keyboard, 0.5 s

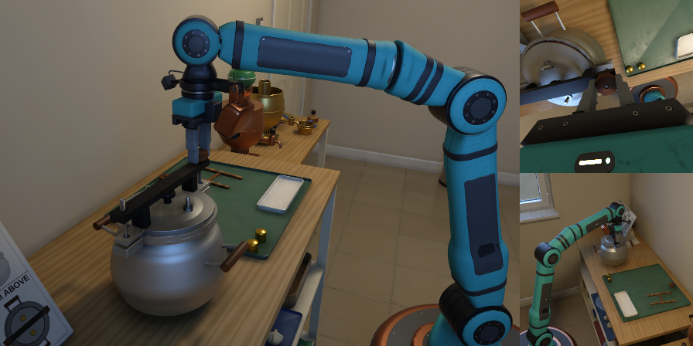R -111 333 810, 0 100 0, 43 0 90, 32. Camera 601, 2 42 91, 100 -4 0

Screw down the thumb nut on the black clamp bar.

> e56 x32
